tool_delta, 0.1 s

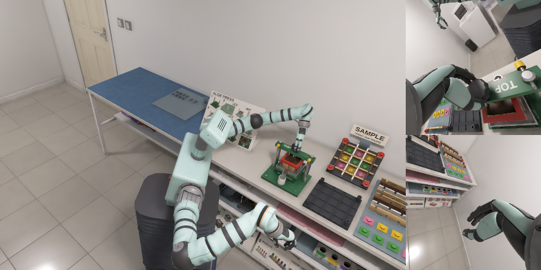R 311 928 567, -1 100 0, 100 0 -7, 17, tips 13 24 105, 20 54 105, 5 54 105. L 558 1004 1228, 1 100 0, 28 0 96, 45, tips 13 -11 104, 21 -68 105, 5 -68 105. Base. Camera 1240, 2 61 79, 100 -3 0

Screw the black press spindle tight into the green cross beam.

R500501500500500500501t500500500 L500498501500502476502t500501500i500499500m500499500 B500500500
